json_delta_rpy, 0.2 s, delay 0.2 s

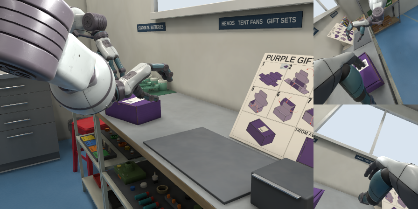R 745 -221 164, 83 19 -53, 55 -8 83, 59, tips 21 18 153, 30 98 154, 6 98 155. L 677 116 164, 2 15 -99, -25 96 14, 119, tips 21 14 152, 30 -129 154, 6 -130 154. Base. Camera 283 -1086 368, 44 86 -26, 88 -47 -6

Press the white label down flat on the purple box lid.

{"left": {"position": {"x": -5.7, "y": 17.8, "z": 15.5}}}
